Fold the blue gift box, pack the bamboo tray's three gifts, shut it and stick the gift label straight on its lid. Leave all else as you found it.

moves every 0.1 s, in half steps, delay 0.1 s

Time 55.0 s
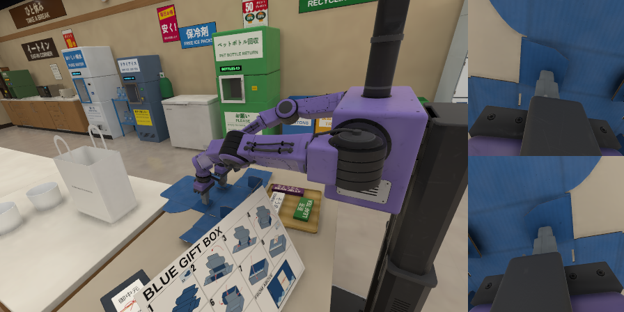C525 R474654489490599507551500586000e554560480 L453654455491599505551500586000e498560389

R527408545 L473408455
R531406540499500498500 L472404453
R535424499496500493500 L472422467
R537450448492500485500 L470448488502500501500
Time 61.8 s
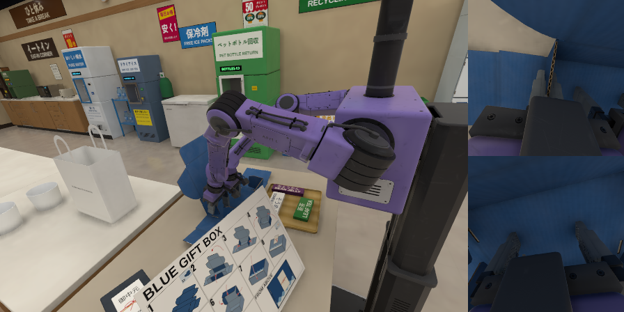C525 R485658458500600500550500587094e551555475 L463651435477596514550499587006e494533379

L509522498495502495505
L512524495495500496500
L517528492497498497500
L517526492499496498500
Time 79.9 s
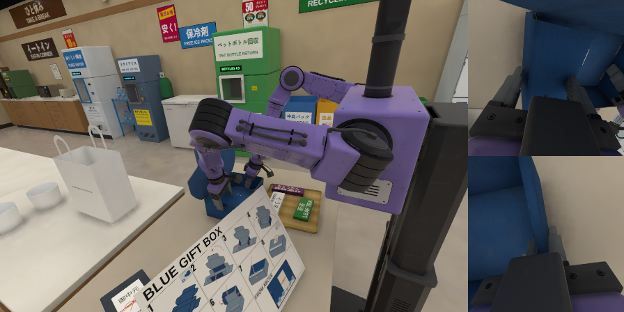C525 R505655484470594516547500588013e557528476 L479640436511597523544475586072e487533361

L499530504490498522500
L499524504493498517500
hold
hold
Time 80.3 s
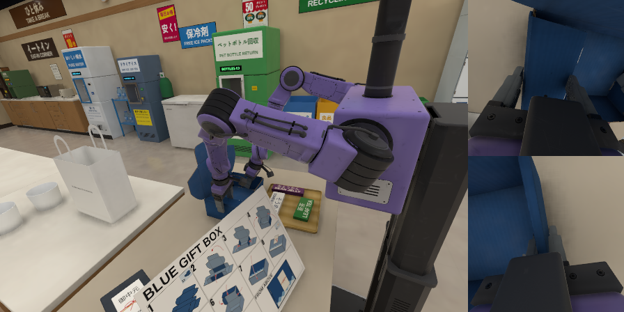C525 R505655484470594516547500588013e556528476 L479644436500599517546485588072e491530371

L499506502
hold
hold
hold
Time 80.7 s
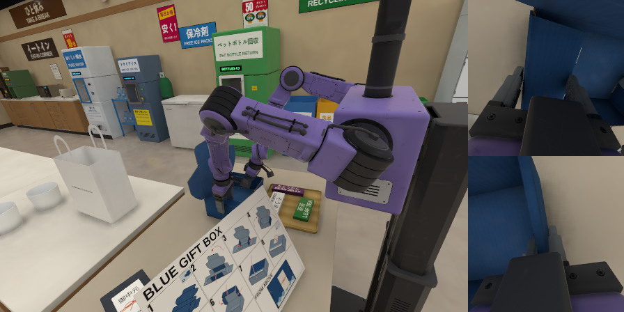C525 R505655484470594516547500588013e557528476 L479645436499599516546486588072e492529372

Le488516484
L501504502e479526469
Le472540459
L498506499496500507472
L492512492486498519500
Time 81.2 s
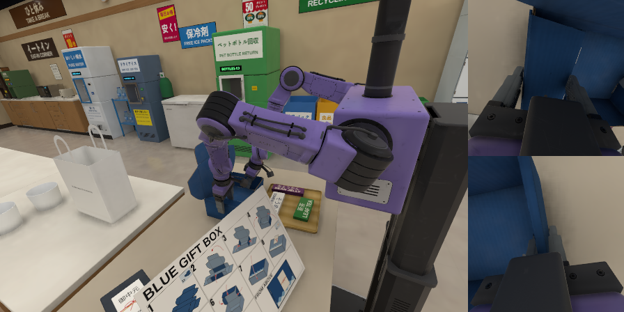C525 R505655484470594516547500589013e557528476 L479645436499599516546486588073e489532369

L491518489484498529500e530478556
L496522499493498531500e540472567
L497530497502498530500e542474566
L499534498509498527500e546478567
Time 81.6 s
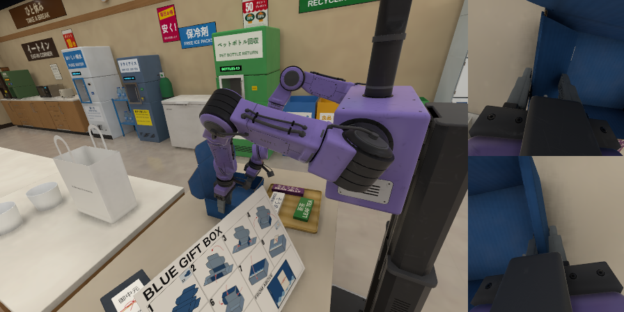C525 R506655485471594516547500588013e557528476 L478647434486599509546499589046e492530374

L501534498511500522500e544486564
L500532500510500517500
L500530500507500512500
L499528498
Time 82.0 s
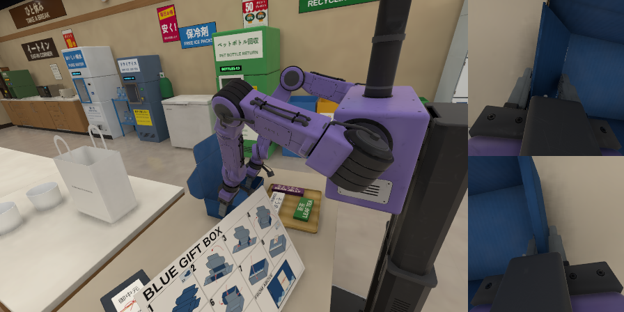C525 R506655485471594516547500588013e557527476 L478651433473595514546500589046e499527383

L499524498
hold
hold
hold
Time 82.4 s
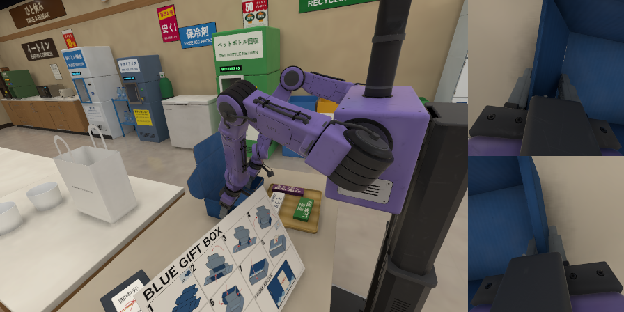C525 R506655485471594516546500589013e557527476 L478654433470594516546500589045e501528386

hold
L490508485505500497490
L482510474510500494490
L483510472512500495490
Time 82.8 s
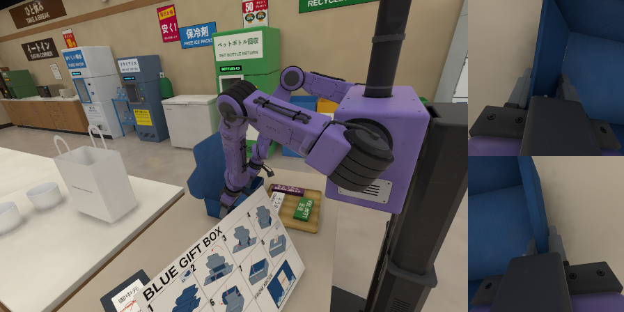C525 R506655485471594516547500589013e556527476 L478654433470594516546500589044e500528386

L484510477511500497490
L484510483504500501490
L488510492496502505471
L489508495492502508500e514502523
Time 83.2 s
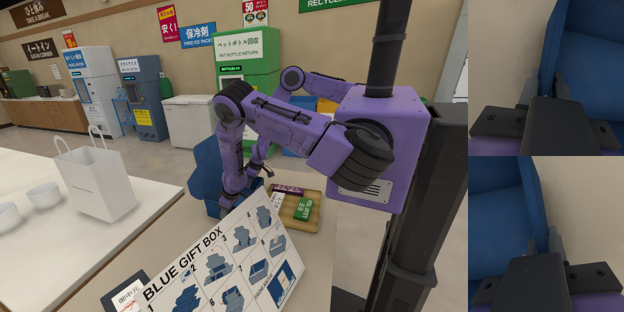C525 R506655484471594516546500589013e556528476 L477654430473594520545494589026e498528382

L493508504492502508500
hold
hold
hold
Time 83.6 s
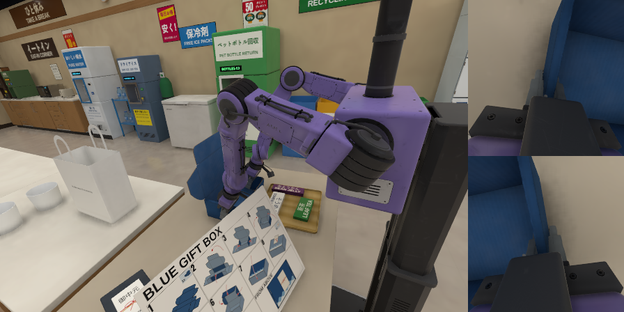C525 R506655484471594516546500589013e556528476 L476655429471594515546500589012e501527386

hold
hold
hold
hold
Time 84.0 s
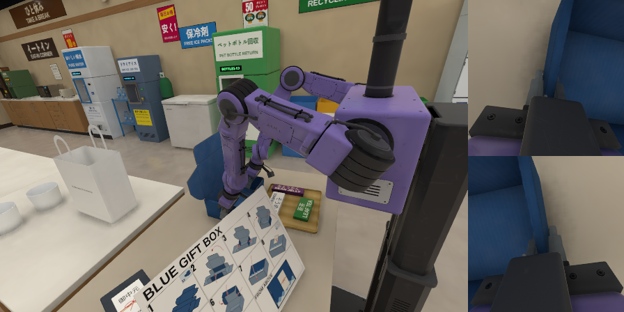C525 R506655484471594516546500589013e556528476 L476655429470594515546500589012e501527386

R491512504499496502508 L499512504502496501508
R488512505501494502500 L503518503502494501500
R488514505 L504522501
R488518505 L504524501500496500508
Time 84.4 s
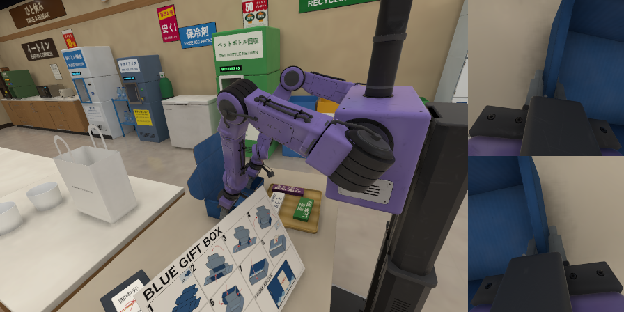C525 R506655484471594516546500589013e556528476 L476655429470594516545500589013e501527386

R488520505 L504526501
R488520505499496502500 L501526502
R488522505
hold
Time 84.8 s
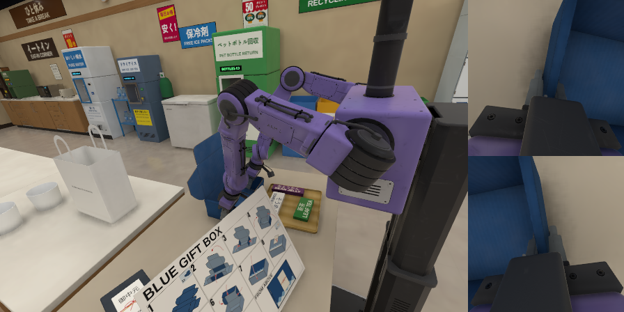C525 R506655484470594516545499589013e556528476 L477655428471594515544500590014e501528387

L499524504
R488524505 L499524504
hold
hold
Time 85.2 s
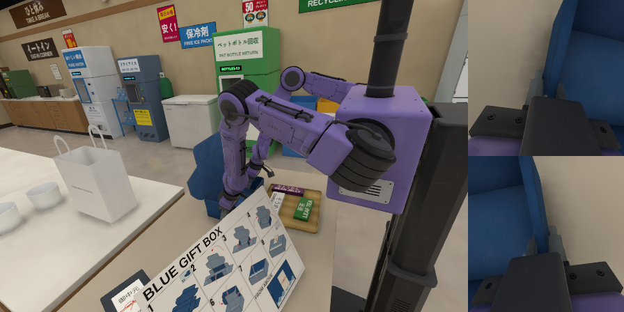C525 R506656484470594515545500589013e556528476 L477656428471595515544499590014e501528387

hold
hold
hold
hold
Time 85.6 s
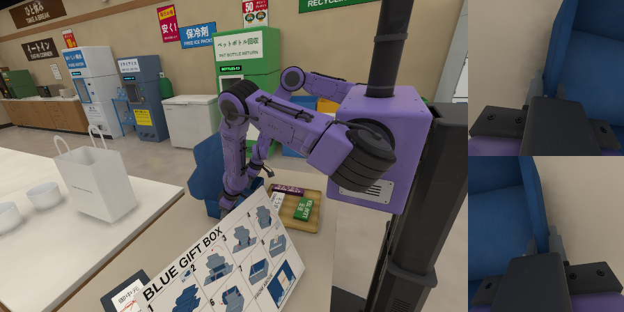C525 R506656484470594515545500589013e556528476 L477656428471595515544499590014e501528387

R493522504499500502527 L496524505501502504526
R497522503499502502500 L496524507501506504500
hold
hold
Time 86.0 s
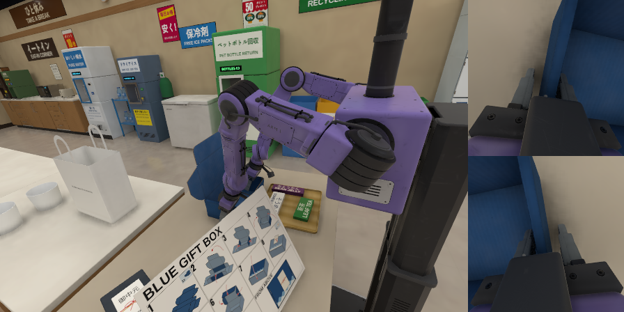C525 R506656484470594515546500589040e556528476 L477656429472595515545499589040e501528387

L493520504
R495518503 L493518504
R495512503 L493512504
R497504503 L493504504
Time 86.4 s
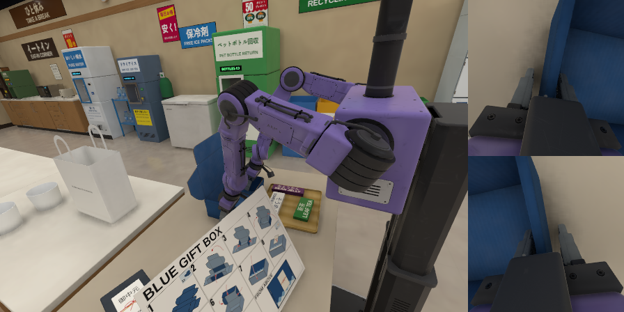C525 R506656484471594515546500589040e556528476 L477656429472595515546499589040e501528387

R497496503 L493496504
R495490503 L493490504
R493490504 L493490502
hold
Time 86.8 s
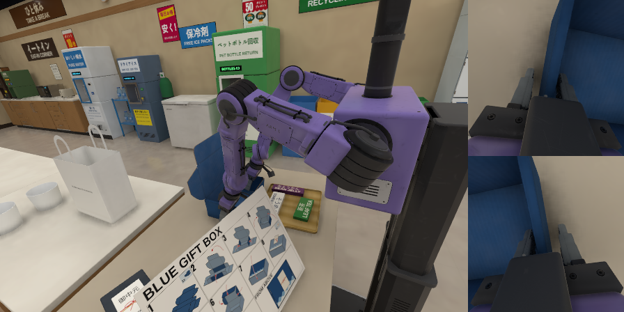C525 R506655484471595515546500589041e557527476 L477655429472595515546499589040e501527386

hold
hold
hold
hold
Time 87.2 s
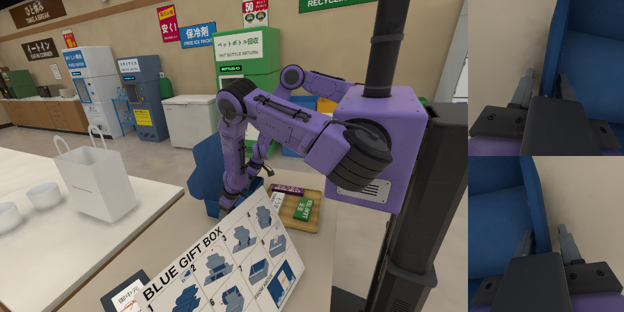C525 R506654484470594515546500589041e558526477 L477654429470594516546500589040e501527386

hold
hold
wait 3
R496506499500500500496 L497504497500500500496
R494508498 L495508495
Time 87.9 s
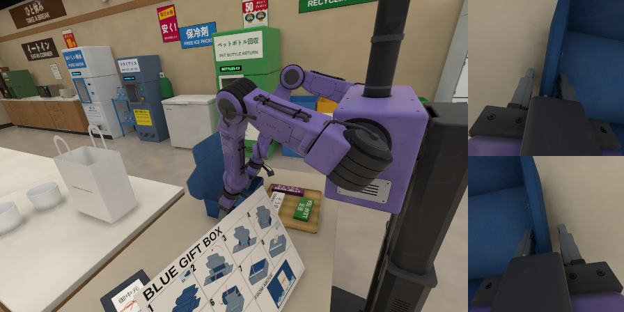C525 R505654484470594515546500589040e557526478 L476654429470594516546500589040e501527386

R495508496500500500496 L495508495500500500496
R496506499502500501496
L497506497500500500496
R498506499500500500496
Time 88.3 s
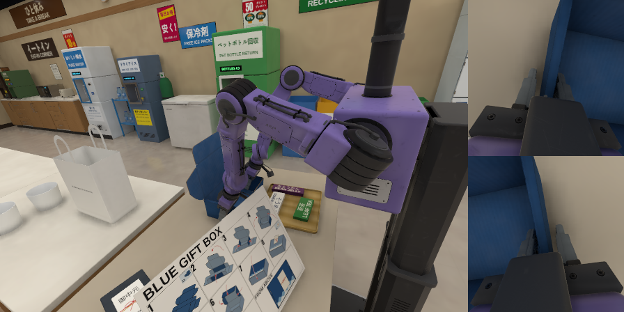C525 R505655484469594515546500589033e557527477 L476655429470594516546500589032e501527386

R498510499 L497510497500500500496
R498514499500500500496 L497516497
R498518501 L497518497500500500496
R498520501502500501496 L499522498
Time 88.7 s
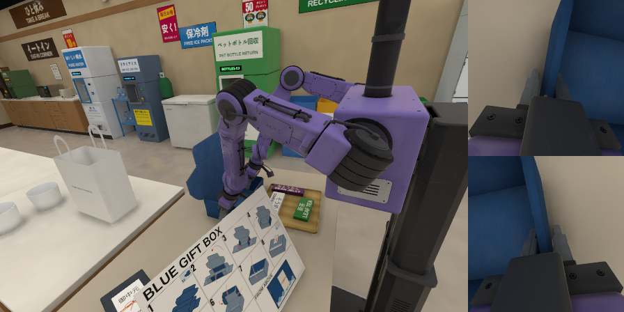C525 R505655484470594515546501589025e557527477 L476655429470594516546500589024e500527386

R498522501 L497522497499500502496
R498522501502500501496 L496522499
L496522499499502502496
R496520501502500501496
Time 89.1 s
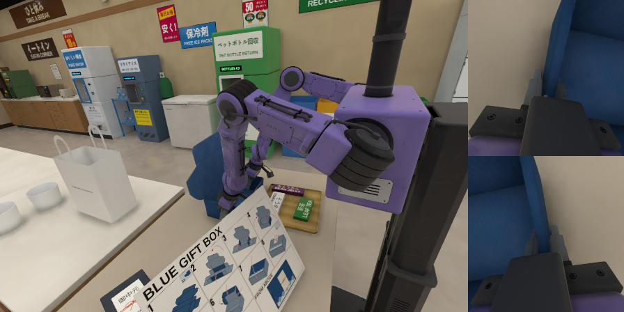C525 R505656484470594515546500589018e556528476 L476656429470594515545500589016e501528387

L496520499501502502496
hold
hold
R496520501501498502496
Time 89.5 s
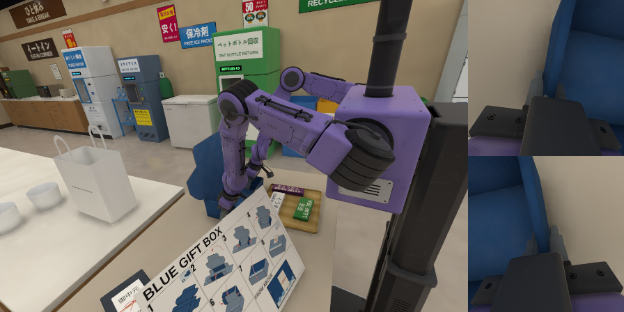C525 R505656484471594515547500589016e556528475 L476656429471594515546500589013e501528387

hold
hold
hold
hold
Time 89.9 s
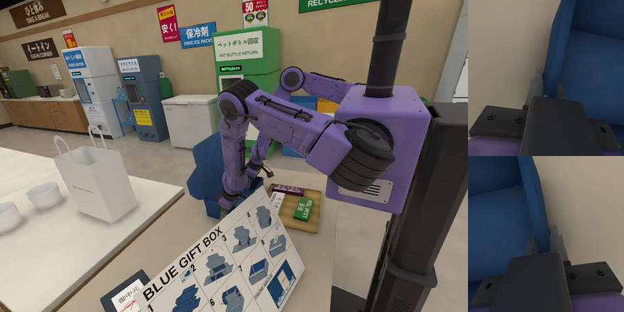C525 R505656484470594515547500588016e556528475 L476656429471594515545500589013e501528387

R496508501502498501516 L496510499501502502519
R493498502504498501500 L492500500501502504500
R483490516514498502500 L477492502496502513500
R471486529524498503500e497504495 L461486506490502522500
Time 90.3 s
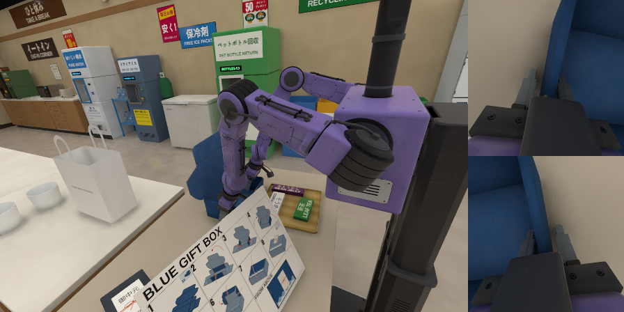C525 R505656484471595515546500589032e556527475 L476656428472595515546500589032e501527387

R471484531532498503500e493508490 L460486508484502529500
R478488525535498501500e491508487 L474488505479502530500e529506537
R491490516529498502500e495506496 L488492499483502522500e515506521
R501494511e500506508 L494494492e499506504
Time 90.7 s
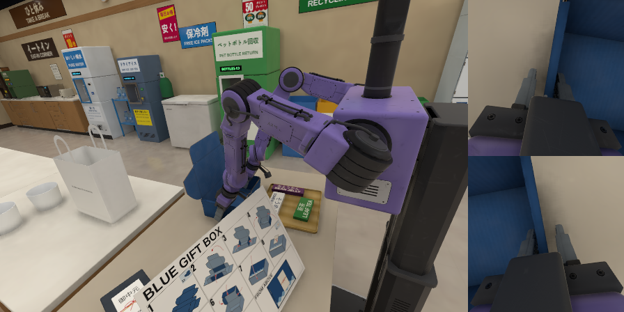C525 R502654488471591528545487588032e555528474 L471654429460591508546512588032e505528391

R505496505e503504513 Le493504494
R505498505 L496500493
hold
R502500507
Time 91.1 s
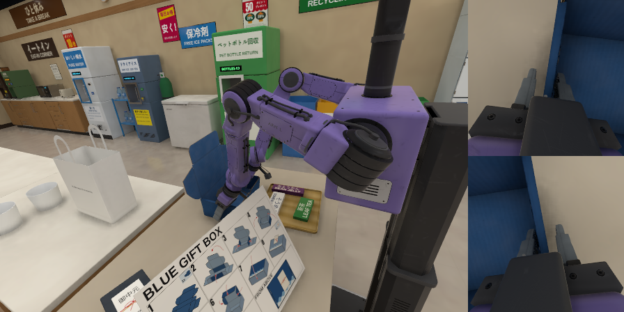C525 R502653489470589535545481587033e555529475 L471653428455589505545518587033e504528391

L497500495
R503500505
hold
hold
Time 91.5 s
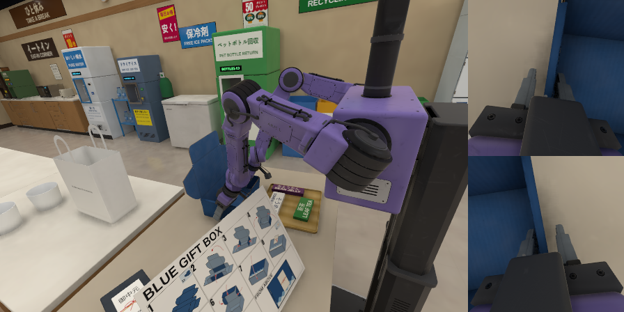C525 R502653489470589534545482587033e556529475 L471653428455589505545518587033e504528391

R503506505 L497506495
R503510505 L499510496
R503512505 L499514496
R503516505 L499516496
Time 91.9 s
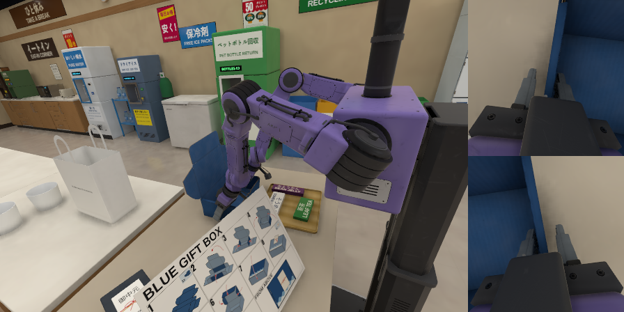C525 R502653489470589534545482587033e555529475 L470653428455589505545518587033e504528391

R503520505 L499520496
R503522505 L499522496
R503522505 L497522495
R503522505 L497524495
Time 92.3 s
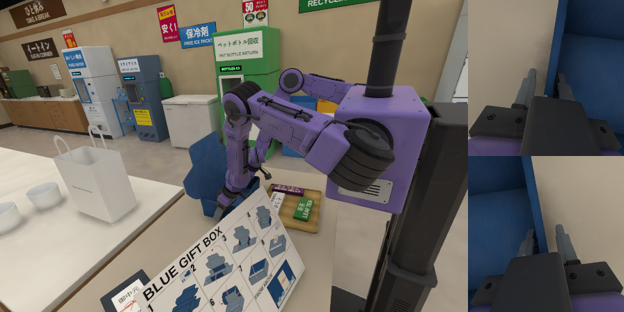C525 R502654489470589534545482588033e555530476 L471654428456589505546518587033e504529391

R501522504
R501522504 L497522495
hold
hold
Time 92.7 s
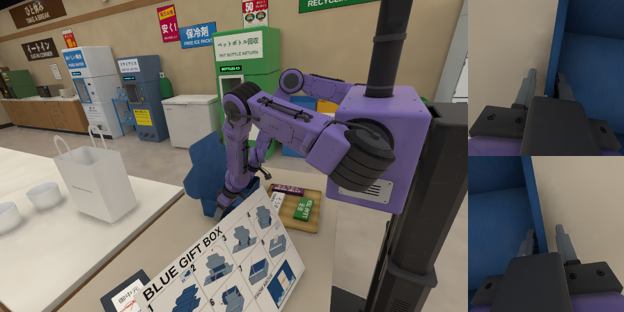C525 R502654489470589533545482588033e555530476 L471654428456590505546517587033e503530391

hold
hold
hold
hold
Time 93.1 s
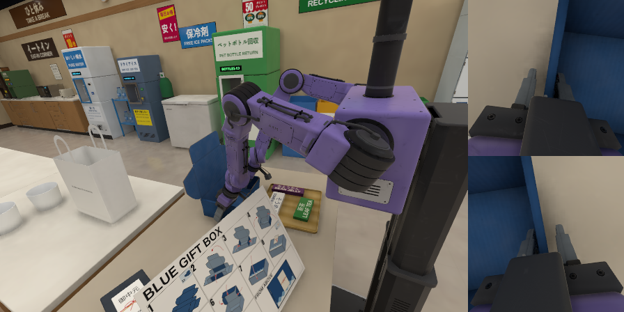C525 R502654489471590533545482588033e555530476 L471654428457590505546517587033e503530391

hold
hold
hold
hold
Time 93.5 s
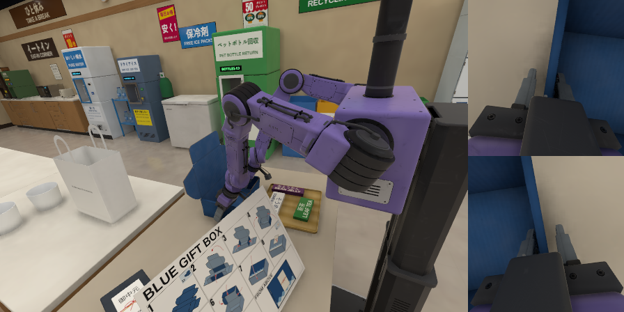C525 R502654489471590533545482588033e555530475 L471654428457590505546518587033e503530391

hold
hold
hold
R500518506
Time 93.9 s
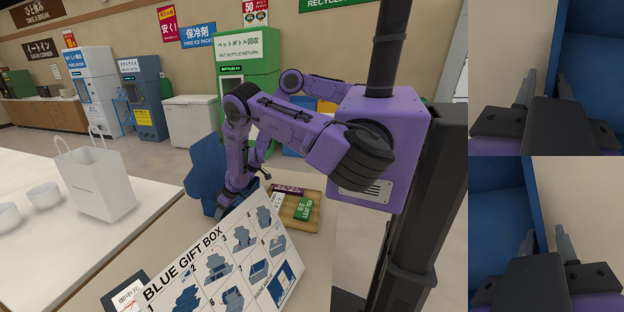C525 R502654489471590533545482588033e555530475 L471655428457590505546518587033e503530391

hold
hold
hold
hold
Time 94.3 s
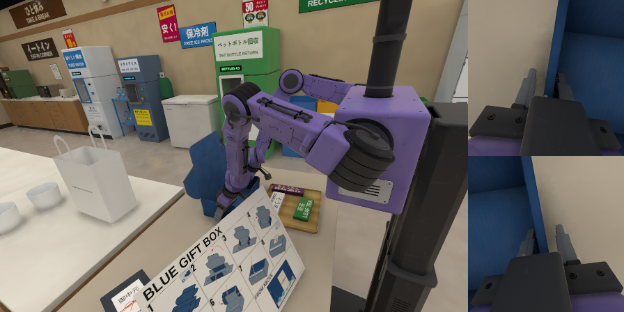C525 R502655489471590534545482588033e555530475 L471655428457590504546518587033e503530391

hold
hold
hold
hold
R499518504 L497518497
